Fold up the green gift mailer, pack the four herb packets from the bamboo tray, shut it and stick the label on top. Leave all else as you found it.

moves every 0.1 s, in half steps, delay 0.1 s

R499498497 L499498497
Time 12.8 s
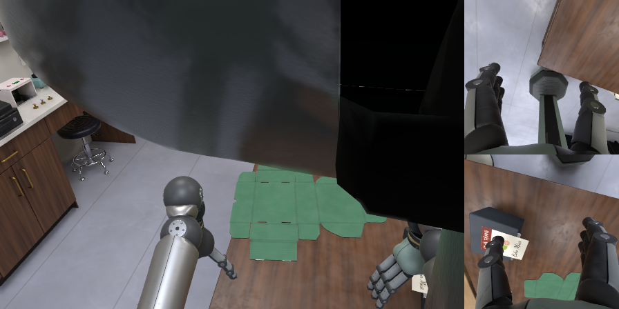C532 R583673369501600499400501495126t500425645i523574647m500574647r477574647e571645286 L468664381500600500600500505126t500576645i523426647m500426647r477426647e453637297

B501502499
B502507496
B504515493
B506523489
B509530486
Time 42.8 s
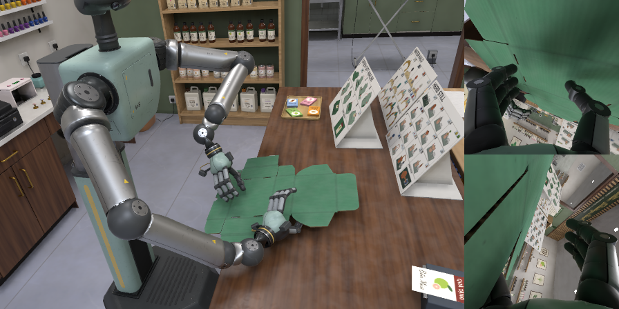C532 R534690463565498576458416534080t500450645i523548647m500548647r477548647e428637404 L490694495546571447544534583080t500550645i523452647m500452647r477452647e501612596

L518496497488502478500e514462459
L520496498488502478500e514458436
L524508499492502486500e506488459
L523524498e497522493
L512522500e494528506
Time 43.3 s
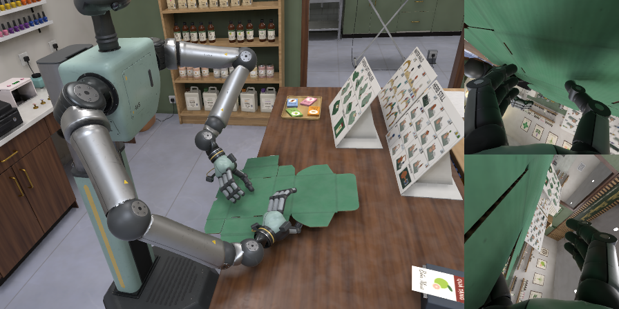C532 R534690463565498576458416534080t500450645i523548647m500548647r477548647e428637404 L496696494555560441550533580079t500549645i523452647m500452647r477452647e503608588

Le497514505
L500506500497500501500
Rt500502500 Lt500504501
hold
Rt500503500 Lt500505501
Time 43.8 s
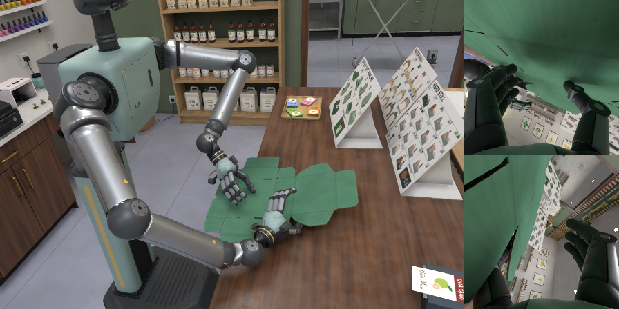C532 R534690463565498576458416534081t500449645i523548647m500548647r477548647e428638404 L497697495556559442550532580077t500547645i523452647m500452647r477452647e503609588

L500508500
L500510500t500506500
Rt500504500 L500512500
L500512500t500507500
L500512500
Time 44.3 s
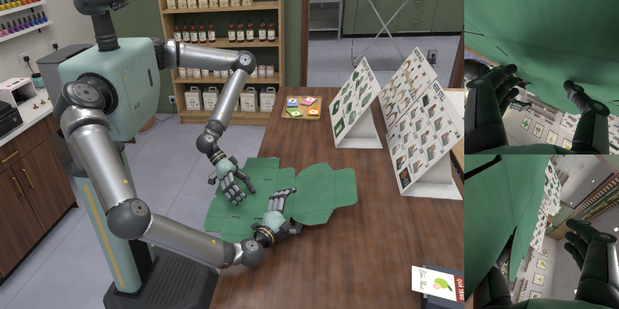C532 R534690463565498576458416534081t500449645i523548647m500548647r477548647e428638404 L497697495556559442550532581077t500547645i523452647m500452647r477452647e503610587

Lt500508500
Rt500504500
Lt500509500
R500496500
R492478497505492492500 L500512500t500510500
R480458495512482484500t500504500 L500514500
R473456495510478485500
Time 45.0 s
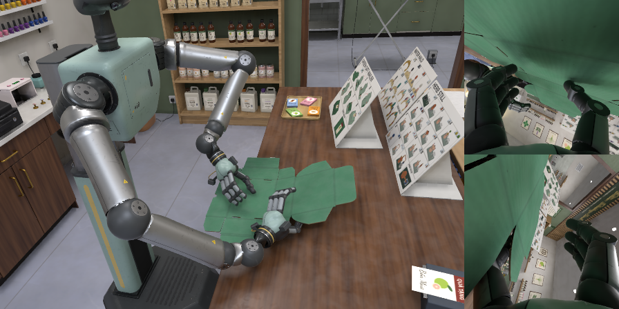C532 R532687463562493578453417530080t500450645i523548647m500548647r477548647e428639405 L497697495556559442550531581077t500547645i523452647m500452647r477452647e503610587

R472464499504478486500 Lt500511499
R474468500498478487500 L500514500
R473470502497478489500 Lt500511499
R470472503497482489500 L501514503
R464474506494484487500 Lt500511500
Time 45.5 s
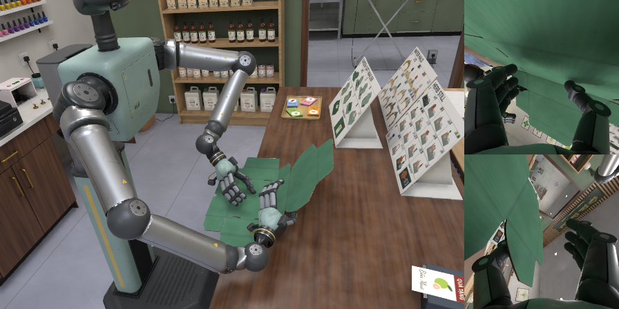C532 R525678462543485589439423517080t500450645i523548647m500548647r477548647e428636403 L496698494556559442550531581079t500549645i523452647m500452647r477452647e503610587

R461476506492484486500
R460478508494484487500
R443480512492482483500 Lt500512500
R424482516487480480500
R427492516487484480500t500504501
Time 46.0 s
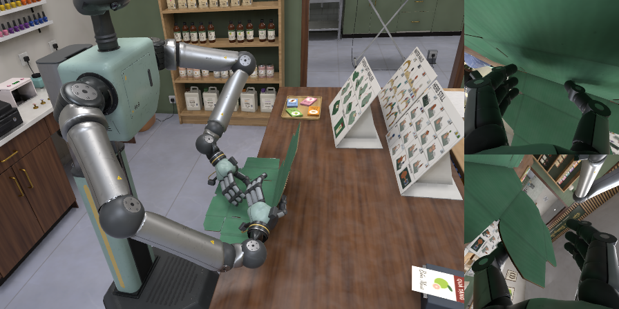C532 R511672464527487595426434512080t500450645i523548647m500548647r477548647e425627396 L496697494556559442550531581079t500549645i523452647m500452647r477452647e503610587

R442504513489488479500
R452510513491490480500 Lt500513499
R455510512490492482500e505474492
R457514513490494482500e508478495
R460520511491494480500
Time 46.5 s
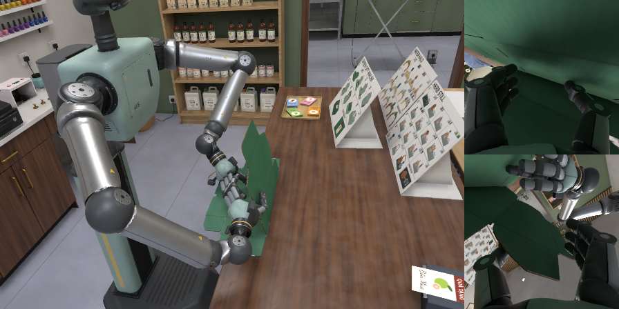C532 R496673468516493598414450511079t500451645i523548647m500548647r477548647e425619393 L496697494556559442550531581079t500549645i523452647m500452647r477452647e503610587

R460522511493494481500
R460524511493496481500t500502500
R458530511491496480500 Lt500513499
R458538511491496480500t500501500
R470530510494498487500t500501499e496506500
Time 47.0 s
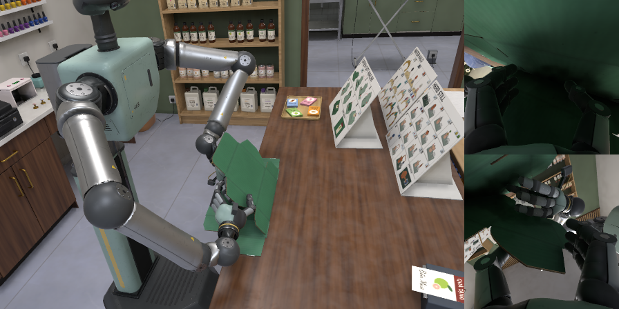C532 R484681470511498599406468510078t500452645i523548647m500548647r477548647e426617392 L496697494556559442550531581079t500549645i523452647m500452647r477452647e503610587

R490512505499498494500
Rt500501499 Lt500514499
hold
Rt500502500
hold
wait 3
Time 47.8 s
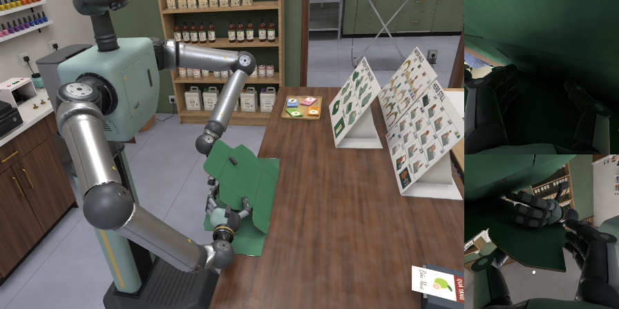C532 R482683471510498599404474510080t500450644i523548647m500548647r477548647e425618392 L496697494556559442550531581079t500549645i523452647m500452647r477452647e503610586

R499502502t500503501
R513490498502502513500
R530474493505502522500
R542464489509504524500
R544462485509504524500
R544466485510504522500t500499500
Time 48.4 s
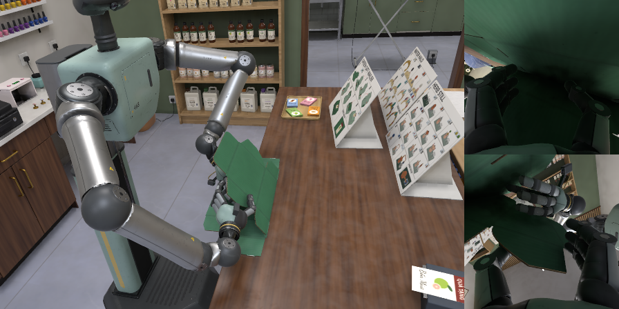C532 R489678469513496599409460510078t500452645i523548647m500548647r477548647e424618392 L496697494556559442550531581079t500549645i523452647m500452647r477452647e503610587

R549474486510506522500 Lt500513499
R550480488510508522500
R551482487510508522500t500499500
R548488487509508520500
R548496487508510517500t500499500
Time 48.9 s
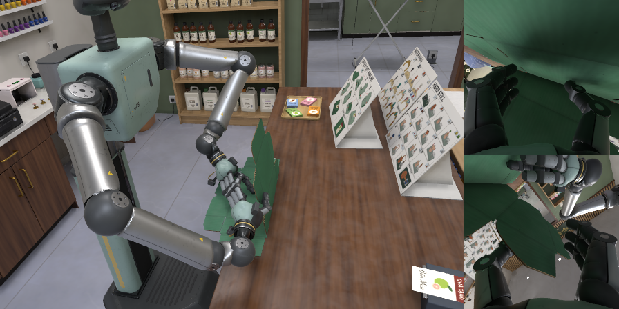C532 R504671464521490597421440510079t500451645i523548647m500548647r477548647e424625394 L496697494556559442550531581079t500549645i523452647m500452647r477452647e503610587

R548502487509512515500
R549504486509512515500
R555514473511514516500
R559526454510520518500
R537522452507526519500 Lt500512499
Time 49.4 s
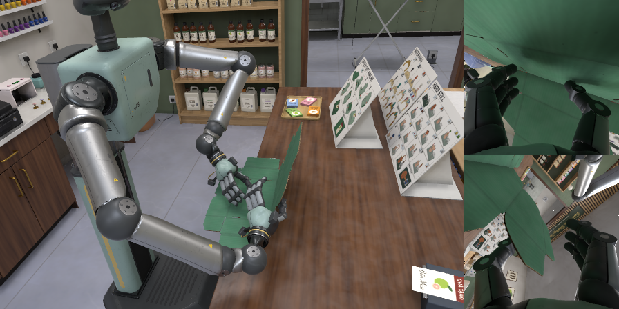C532 R518675456535485593433427514079t500451645i523548647m500548647r477548647e425635401 L496697494556559442550531581079t500549645i523452647m500452647r477452647e503610587

R506502459506528518500
R492492464504530517500
R491490466502530515500e454468464
R492494479500518512500
hold
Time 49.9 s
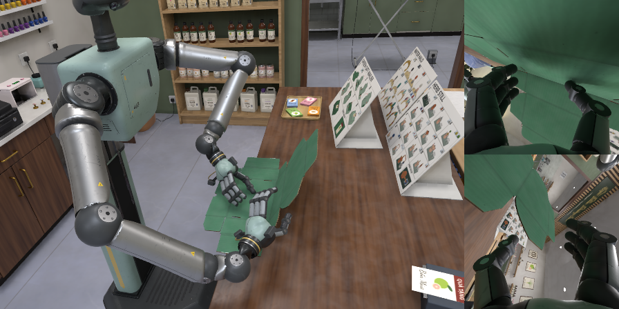C532 R518674446558489581449418526079t500451645i523548647m500548647r477548647e414630393 L496697494556559442550531581079t500549645i523452647m500452647r477452647e503610587

R502500501500502500500 L502516504
hold
R499500502500500500500t500501500i500499500m500499500r500499500 Lt500512499
R492500502501500510500t500504500i500496500m500496500r500496500 L505510508501500510500e495510539
R483500501502502520500i500492500m500492500r500492500 L511500516507500516500e489510578
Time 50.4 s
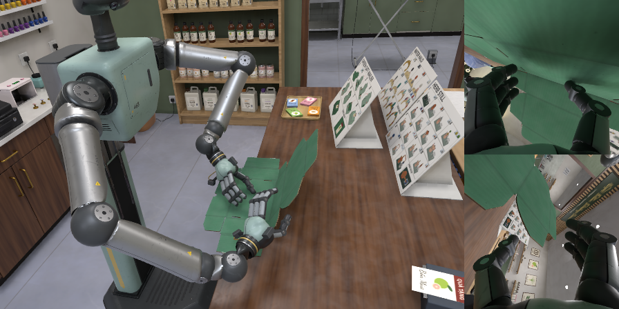C532 R518675446559491580452416525078t500452645i523547647m500547647r477547647e413629392 L497697494555561443550531581079t500549645i523452647m500452647r477452647e503611589

R478500501501502524500t500504500i500495500m500495500r500495500 L518492528510498518500
R476502501503502525500i500495500m500495500r500495500 L520490532514496518500
R477502500502502523500t500502500i500496500m500496500r500496500 L519492530516496519500t500505499e496490528
R475504499501502524500t500502500 L520492532516496519500t500494501e503476507
R473504498503502530500t500504500 L526492535522496521500t500491501
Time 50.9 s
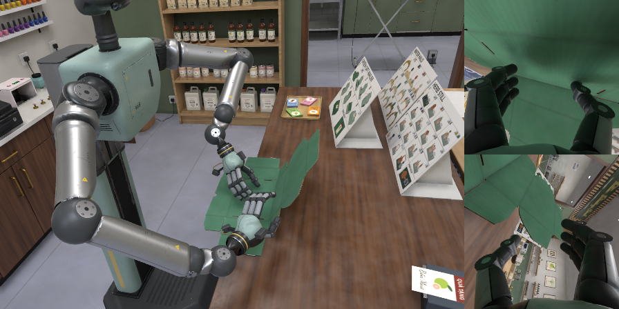C532 R512676445562503579474407524066t500455645i523539647m500539647r477539647e406621387 L502696502546576454543527586089t500559644i523452647m500452647r477452647e501609602

R471504498503504533500t500504500 L528494539527494524500t500491501
R468506499504504535500t500501500 L530494540528492527500
R467508500504502535500t500504499i500497499m500497499r500497499 L527496536527494529500
R467508500502502534500t500501500i500499500m500499500r500499500 L523496528524492529500
R461510506503504530500t500503500i500499500m500499500r500499500 L516500519523490528500
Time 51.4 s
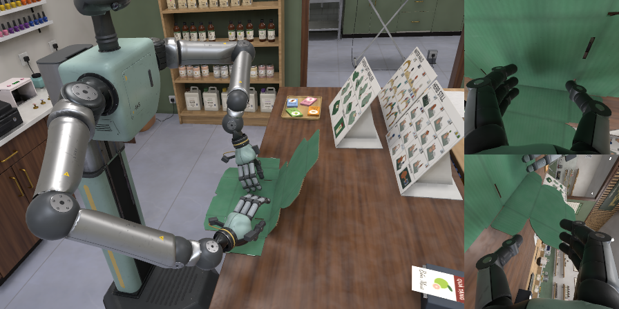C532 R504678444561520577506402521060t500459645i523537646m500537646r477537646e398613383 L509696512526593476533514593081t500551645i523452647m500452647r477452647e503601597

R442514525501504517500t500501500i500501500m500501500r500501500 L512504515521490530500
R421518543499504506500 L512502515521492530500
R412518551497506501500 L512502515521492530500
R411520553497506501500 L510506514519492526500e504492453
R412520551497506501500 L506516509512494515500
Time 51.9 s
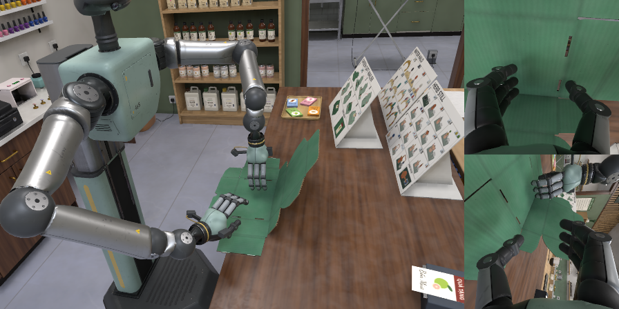C532 R484683455563526573515403521060t500460645i523538646m500538646r477538646e387609382 L512697516501600497523503597080t500550645i523452647m500452647r477452647e505599586

R415518553497506501500 L501522506504498505500
R425518564499508502500
R436518573500508500500 L501502503
R448516583500508500500e518538509
R457518591500510500500
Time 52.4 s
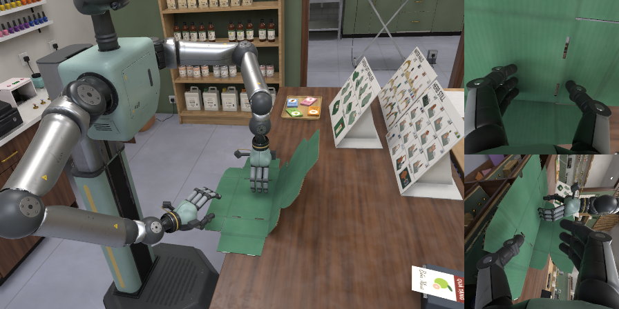C532 R465688473568527568518404521060t500460645i523538646m500538646r477538646e384613383 L512700516499600499522502598080t500550645i523452647m500452647r477452647e505600584

R462516594500512500500
R463522586501510498500
R474546552508506491500
R493562519514502485500
R527538505511500490500
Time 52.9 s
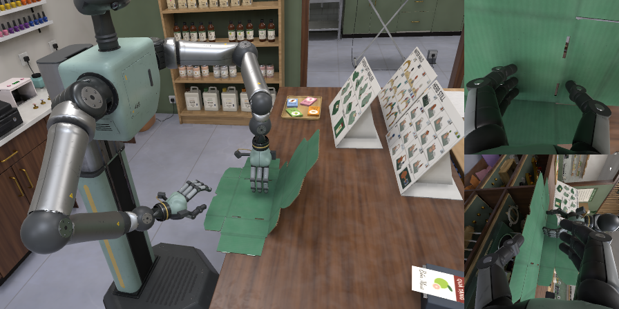C532 R458698489574520564513402514060t500460645i523538646m500538646r477538646e390633390 L512700516499600499522502598080t500550645i523452647m500452647r477452647e505600584

R551512508
R538500507e527508505
R511498505
hold
R497498501
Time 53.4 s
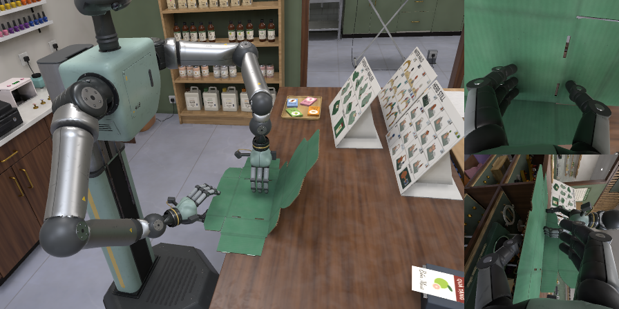C532 R465700490574517565512402513060t500460645i523538646m500538646r477538646e394636392 L513700516499600499522502598080t500550645i523452647m500452647r477452647e505600584

hold
hold
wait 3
L496502502
L499508502
L499512502
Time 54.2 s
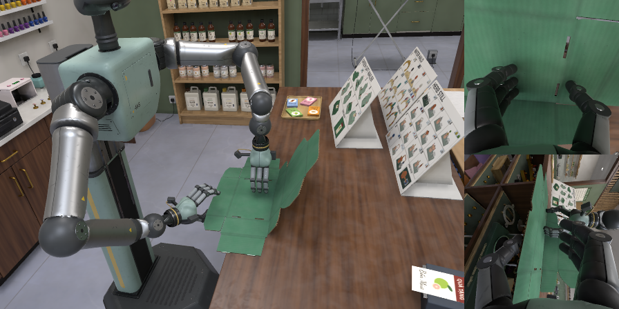C532 R465700490574518565512402513060t500460645i523538646m500538646r477538646e394636392 L512701516499600499522502598080t500550645i523452647m500452647r477452647e505600584

R501500503 L499516502t500499500
L501518503r500499500
Lm500499500
L500518504t500498501
hold
Lt500497501i500499500r500498500
